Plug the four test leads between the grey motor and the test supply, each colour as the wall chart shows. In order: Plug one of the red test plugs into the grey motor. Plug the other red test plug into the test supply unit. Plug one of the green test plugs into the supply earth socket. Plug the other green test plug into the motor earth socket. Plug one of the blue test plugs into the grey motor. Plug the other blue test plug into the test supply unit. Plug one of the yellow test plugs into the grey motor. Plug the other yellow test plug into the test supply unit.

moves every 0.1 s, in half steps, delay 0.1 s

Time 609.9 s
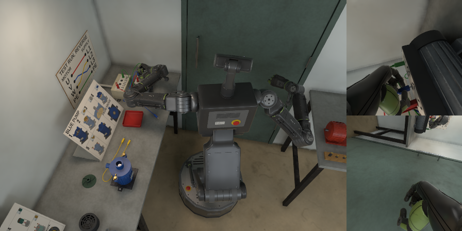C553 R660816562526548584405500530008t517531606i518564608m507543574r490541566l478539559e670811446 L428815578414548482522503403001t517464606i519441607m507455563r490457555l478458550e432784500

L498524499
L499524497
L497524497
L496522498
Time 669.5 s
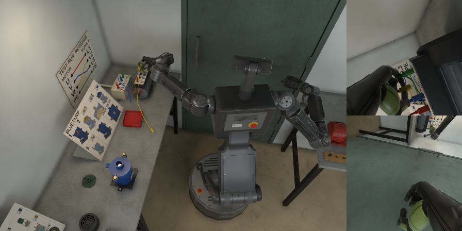C553 R681816559525548584404500529008t517531606i518564608m507543574r490541566l478539559e692811443 L430809585426529440564505423001t517463606i518441609m506455563r489456555l478458551e471762527

hold
hold
L497504497i504520486
L497510497
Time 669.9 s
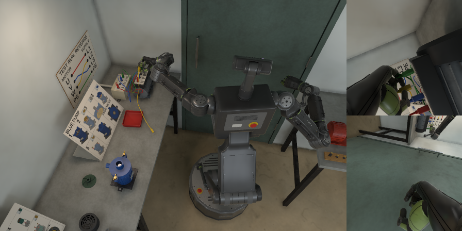C553 R681816559525548584404500529008t517531606i518564608m507543574r490541566l478539559e692811443 L430809585426529440564505424000t517463606i519441609m506455563r489456555l478458551e471763527

L497510497502500501500
L499508497
L501506498
L501506498
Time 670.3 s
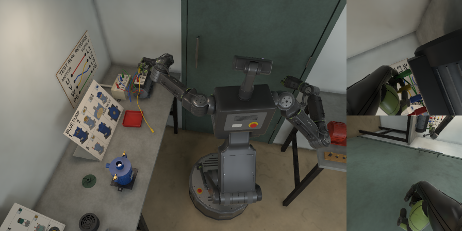C553 R681816559525548584404500529008t517531606i518564608m507543574r490541566l478539559e692811443 L430811585426529440564507424001t517463606i518441609m506455563r489456555l478458551e471764527

L501508498
L501508498
L501510498
hold
